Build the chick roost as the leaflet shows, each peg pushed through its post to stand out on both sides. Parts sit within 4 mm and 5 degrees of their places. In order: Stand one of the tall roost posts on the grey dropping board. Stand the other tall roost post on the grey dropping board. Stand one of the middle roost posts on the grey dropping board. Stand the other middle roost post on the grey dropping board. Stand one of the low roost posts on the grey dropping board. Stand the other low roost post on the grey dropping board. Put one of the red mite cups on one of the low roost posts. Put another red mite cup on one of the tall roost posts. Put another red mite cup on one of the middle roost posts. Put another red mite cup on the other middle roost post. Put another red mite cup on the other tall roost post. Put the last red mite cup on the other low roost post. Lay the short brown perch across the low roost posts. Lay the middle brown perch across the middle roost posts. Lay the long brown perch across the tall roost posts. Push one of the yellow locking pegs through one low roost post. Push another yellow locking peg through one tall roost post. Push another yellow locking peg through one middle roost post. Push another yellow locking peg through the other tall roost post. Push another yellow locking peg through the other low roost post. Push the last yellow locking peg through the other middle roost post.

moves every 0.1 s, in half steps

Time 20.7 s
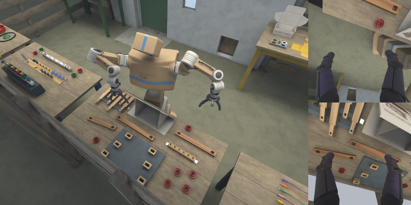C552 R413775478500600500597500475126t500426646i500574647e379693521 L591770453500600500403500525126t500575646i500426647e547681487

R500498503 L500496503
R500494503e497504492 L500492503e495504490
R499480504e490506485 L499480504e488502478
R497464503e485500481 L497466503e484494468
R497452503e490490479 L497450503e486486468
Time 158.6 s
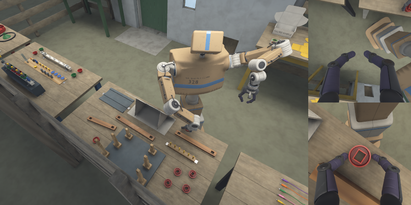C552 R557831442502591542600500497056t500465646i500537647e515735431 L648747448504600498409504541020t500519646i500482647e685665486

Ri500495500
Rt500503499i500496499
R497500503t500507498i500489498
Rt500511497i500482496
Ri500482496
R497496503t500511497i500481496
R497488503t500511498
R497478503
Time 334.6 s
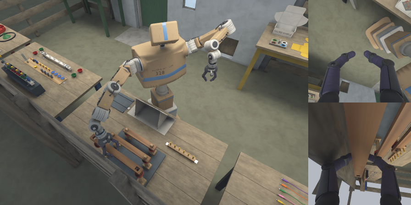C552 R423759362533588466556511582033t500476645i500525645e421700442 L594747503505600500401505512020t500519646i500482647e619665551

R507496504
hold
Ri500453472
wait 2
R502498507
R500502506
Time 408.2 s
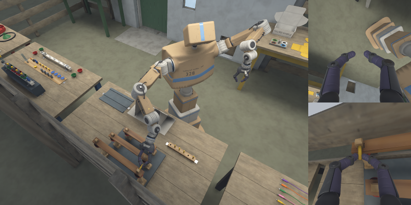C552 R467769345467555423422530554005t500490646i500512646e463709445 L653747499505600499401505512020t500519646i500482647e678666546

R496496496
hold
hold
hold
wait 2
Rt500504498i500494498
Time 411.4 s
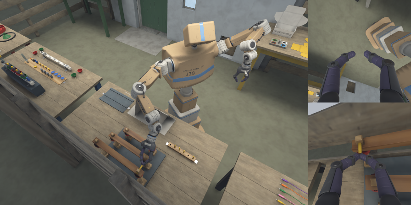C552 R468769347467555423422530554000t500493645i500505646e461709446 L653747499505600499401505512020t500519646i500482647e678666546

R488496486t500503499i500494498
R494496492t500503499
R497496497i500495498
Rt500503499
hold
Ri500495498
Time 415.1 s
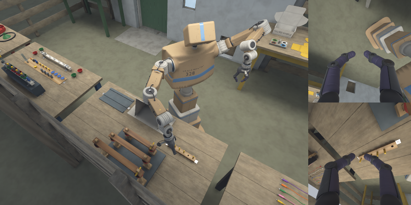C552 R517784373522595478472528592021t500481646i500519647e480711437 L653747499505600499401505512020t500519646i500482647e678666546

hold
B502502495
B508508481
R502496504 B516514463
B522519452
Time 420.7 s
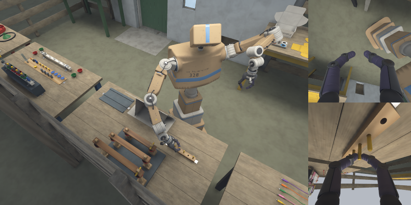C552 R531818393557582495509500600005t500489646i500510646e480737447 L657747481504600499404505527020t500519646i500482647e688666524

R502470504
R502462504
R500466506
R502480504
hold
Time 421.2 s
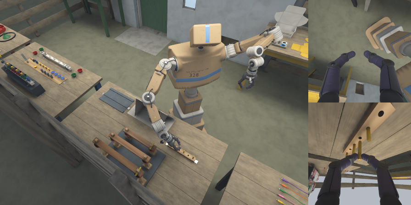C552 R531812393557582495509501600005t500489646i500510646e477734447 L657747481504600499404505527020t500519646i500482647e688666524

hold
hold
R493486502494496506500
R483476498488492510500
R476466494479488516500
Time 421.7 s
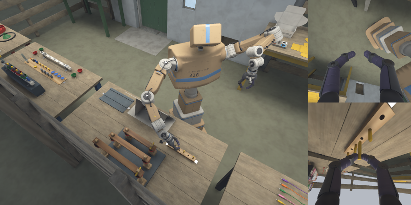C552 R529809392554584492505506600005t500489646i500510646e475732448 L657747481504600499404505527020t500519646i500482647e688666524

R473460491475486520500
R470456491474484522500
R470458491475486523500
R469460492474486525500
R469462492474486525500
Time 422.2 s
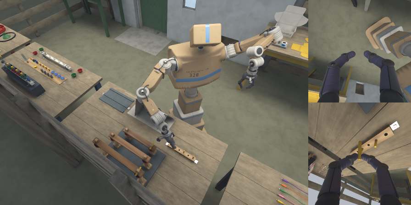C552 R520800389538590478488528595005t500489646i500510646e468725450 L657747481504600499404505527020t500519646i500482647e688666524

R467462491474488525500
R466464492475490526500
R467468494475490526500
R467468494477490527500
R464470494475490529500
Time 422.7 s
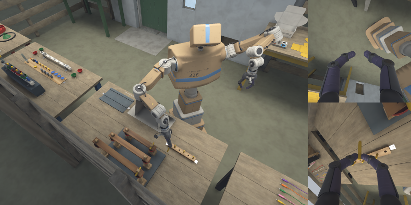C552 R511792386519590461471543586005t500489646i500510646e463720453 L657747481504600499404505527020t500519646i500482647e688666524

R466472495477492530500
R466474495478492532500
R465474497478492532500
R466478498480492530500
R465478500481492532500
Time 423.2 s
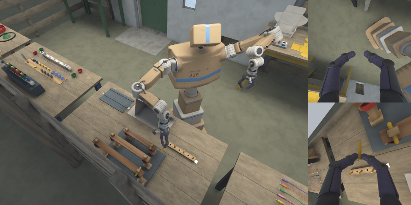C552 R501786384499584445453548574005t500489646i500510646e460718455 L657747481504600499404505527020t500519646i500482647e688666524

R463480498481492532500
R465482497481494532500
R466484498482494533500
R465484500481492534500
R465484500482492533500e499498501
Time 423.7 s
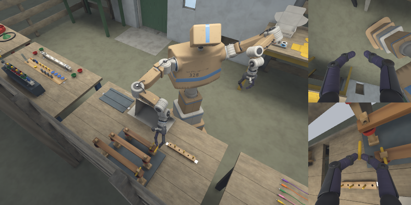C552 R491782383481571432434542563005t500489646i500510646e459718456 L657747481504600499404505527020t500519646i500482647e688666524

R462484500484494534500e501500499
R462484500484494534500e500502500
R465490500485492533500e494508506
R472502495489494523500e493506507
R480516492493496513500e492510509
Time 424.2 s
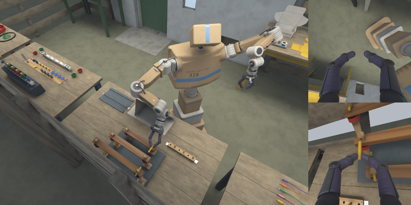C552 R482781381469556423422530554005t500489646i500510646e457718458 L657747481504600499404505527020t500519646i500482647e688666524

R488518492
R494512494499500501500
hold
hold
R502496504
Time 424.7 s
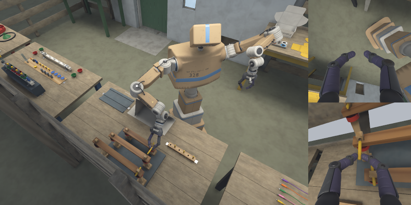C552 R481783380468555423421530554005t500489646i500510646e457720458 L657747481504600499404505527020t500519646i500482647e688666524

hold
hold
R501500501
R500502497
R498502496
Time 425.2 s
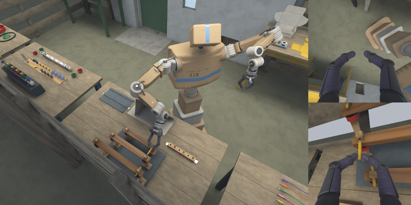C552 R480784379468555423421530554005t500489646i500510646e457720458 L657747481504600499404505527020t500519646i500482647e688666524

R498498496
R497498497
R497498497
R496496496
R496496496
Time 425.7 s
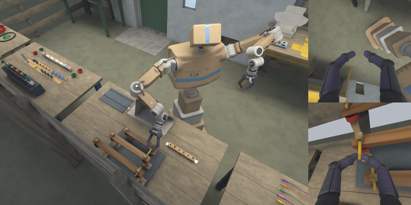C552 R479784377468555423421530554005t500489646i500510646e456720459 L657747481504600499404505527020t500519646i500482647e688666524

R497496497
R497496497
R497496497
R497496497
R497496497
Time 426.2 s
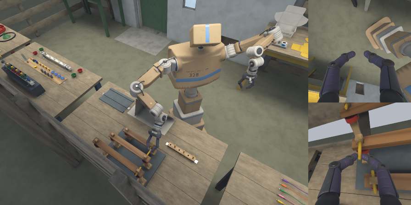C552 R478784376468555423421530554005t500489646i500510646e456720459 L657747481504600499404505527020t500519646i500482647e688666524

R497496497
R497496497
R497496494
R497496494
R497496494
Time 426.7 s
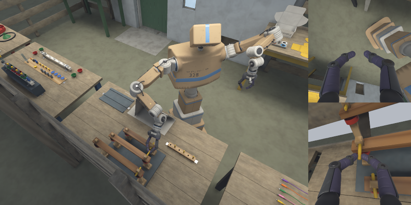C552 R477784374468555423421530554005t500489646i500510646e456720459 L657747481504600499404505527020t500519646i500482647e688666524

R496496496
R494496494
R494496494
R497496494
R499496499
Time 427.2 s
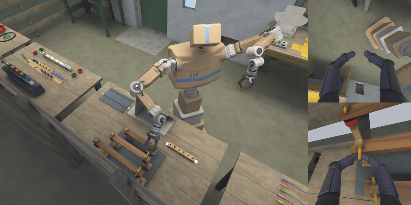C552 R475784372468555423421530554005t500489646i500510646e456719459 L657747481504600499404505527020t500519646i500482647e688666524

hold
R500496503
hold
Rt500506498i500491497
Rt500502499i500497499
Rt500499500i500501500
Rt500497500i500503500
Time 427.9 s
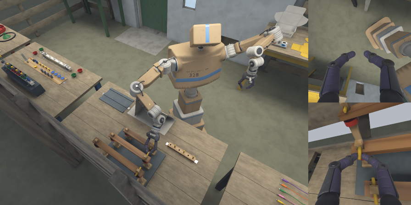C552 R475784372468555423421530554007t500488646i500511647e456719459 L657747481504600499404505527020t500519646i500482647e688666524

Rt500495500i500505500
hold
hold
hold
R503496506
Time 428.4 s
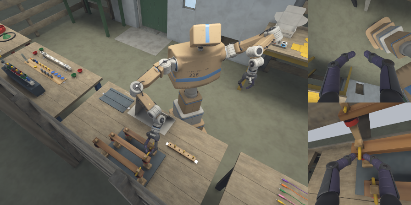C552 R475784372468555423421530554017t500483646i500516647e456719459 L657747481504600499404505527020t500519646i500482647e688666524

R509496514
R516496524
R521496528499500499500
R520496525
R512496517
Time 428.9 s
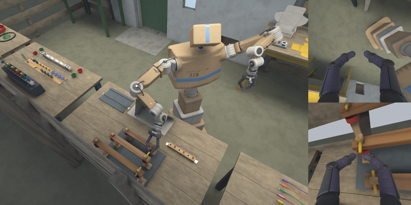C552 R479784376468555422421531554017t500483646i500516647e456720459 L657747481504600499404505527020t500519646i500482647e688666524

R506496508
hold
Rt500506500i500494500
hold
Rt500506500i500494500
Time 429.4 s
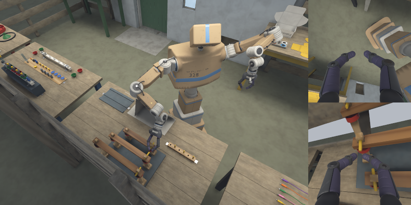C552 R479784377468555422421531554009t500487646i500513647e456720459 L657747481504600499404505527020t500519646i500482647e688666524

Rt500506500i500494500
Rt500506500i500494500
Rt500505500i500494500
R501496501t500504498i500494497
R496496493t500508496i500488494
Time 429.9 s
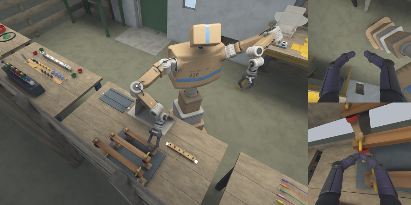C552 R479784377468555422421531554000t500493647i500507648e456720459 L657747481504600499404505527020t500519646i500482647e688666524

R490496485t500505498i500493497
R487496482
R487496485
R491496489t500504498
R494494494
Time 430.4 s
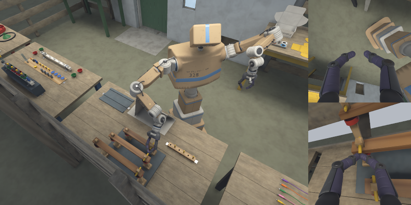C552 R476785372468555423421530554000t500494646i500507647e456720459 L657747481504600499404505527020t500519646i500482647e688666524

Ri500494497
Rt500503498
hold
hold
R507490513i500495498
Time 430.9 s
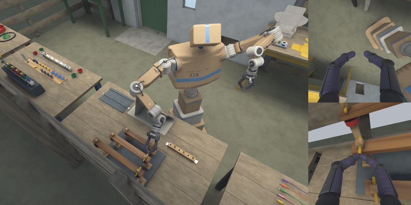C552 R476784372468555422421531554000t500493646i500506647e456720459 L657747481504600499404505527020t500519646i500482647e688666524

R515484522501500501500t500499499i500500499
R529478533501500496500t500491500i500508500
R546478538503500489500t500486500i500514500
R566490541505502477500
R584506539508502466500
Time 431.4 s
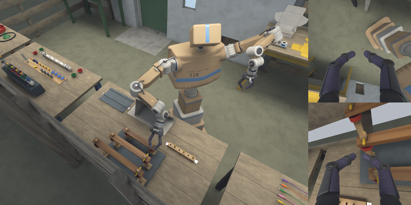C552 R485781379473558423424536554019t500481646i500517647e457719458 L657747481504600499404505527020t500519646i500482647e688666524

R593516539509502462500t500498500i500503500e528502477
R594518537512502461500e528498474
R594516537513502463500t500501500
R593516539513504463500i500499500
R594516540516504463500
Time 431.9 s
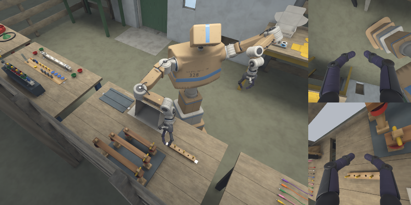C552 R509786388493571430440554560023t500480646i500520647e464720452 L657747481504600499404505527020t500519646i500482647e688666524

R594518537517504464500
R594518537519504466500
R594516537519506466500
R596516538520506467500
R594516537522506468500
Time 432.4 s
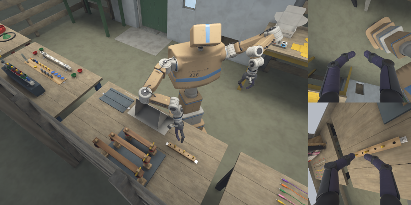C552 R534792397513580442461558571022t500480646i500519647e473723447 L657747481504600499404505527020t500519646i500482647e688666524

R594518537525506468500e536512482
R597518537525506468500
R594516537525506471500
R596518538528506471500
R594518537529506475500
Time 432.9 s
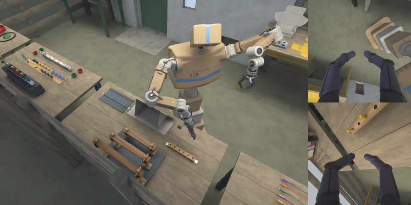C552 R559797406532585459480549585022t500480646i500519647e484728443 L657747481504600499404505527020t500519646i500482647e688666524

R597518537530506474500
R594518537531504477500
R594518537532506478500
R597520537533506479500
R594518537532506481500
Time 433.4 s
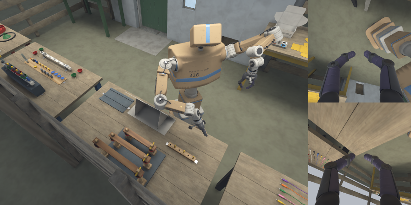C552 R585803416548586481493525597022t500480646i500519647e499735441 L658747481504600499404505527020t500519646i500482647e688666524

R589518534532504484500
R580514532529504486500
R563512527524502489500
R546508519517502494500
R526502511510502495500
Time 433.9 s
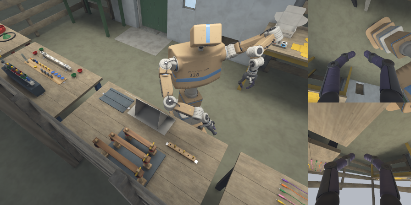C552 R604807423557582499498502600022t500480646i500519647e514740443 L658747481504600499404505527020t500519646i500482647e688666524

hold
hold
hold
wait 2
R496498502
R494498500
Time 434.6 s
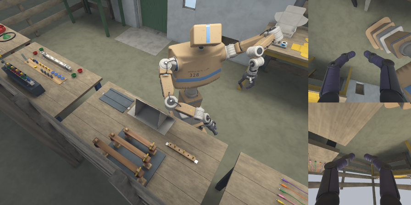C552 R606808423558582500498501600022t500480646i500519647e515740443 L658747481504600499404504526020t500519646i500482647e688666524

hold
hold
hold
B501498496
B504493486
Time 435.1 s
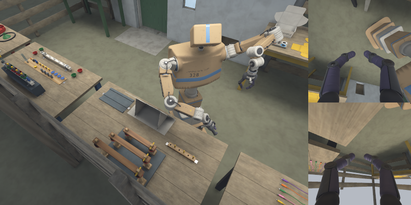C552 R604808423557582500499501600022t500480646i500519647e514740443 L657747480504600499404504527020t500519646i500482647e688666524

B509485470
B513478454
B516471442
B518466433
B519463427
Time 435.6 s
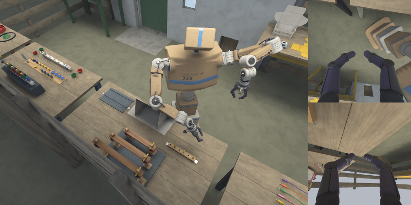C552 R570808407557582489518501598022t500480646i500519647e489740445 L633747454504600498411504545020t500519646i500482647e674665495

B519463426
B519464427
B518468436
B515473447
B511479459
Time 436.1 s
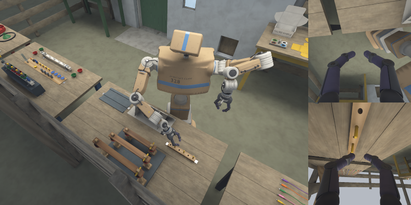C552 R527808399553582477540501592022t500480646i500519647e456740454 L599747431504600497423505564020t500519646i500482647e647666460

B506488476
hold
hold
R504498501
hold
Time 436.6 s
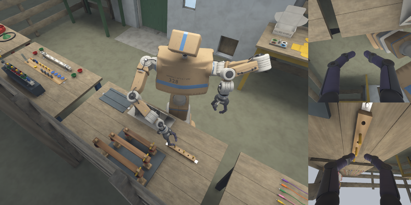C552 R523808399552582475542501591022t500480646i500519647e450740457 L596747429503600497425504566020t500519646i500482647e642666454

hold
hold
hold
hold
R502516504
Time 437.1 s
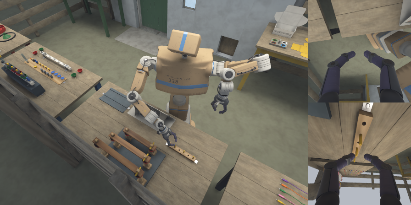C552 R523808399552582475542501591022t500480646i500519647e450740457 L595747429503600497425504566020t500519646i500482647e642666454

R503536503
R503544503
R502536504500500500500
R500530506
R500520503
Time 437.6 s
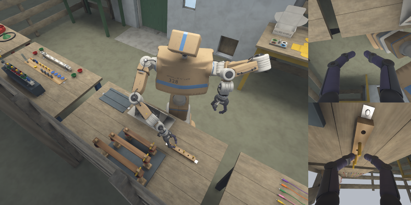C552 R523818399552582476542500591022t500480646i500519647e453745458 L595747429503600497425504566020t500519646i500482647e642666454

R500512503
R500506503
R499502504
hold
hold
Rt500504500i500495500
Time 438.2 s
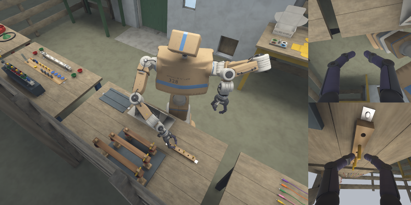C552 R523820399552582475542500591022t500480646i500519647e454746458 L595747429503600497425504566020t500519646i500482647e642666454

hold
Rt500504500i500495500
Rt500504500i500495500
Rt500504500i500495500
Rt500504500i500495500
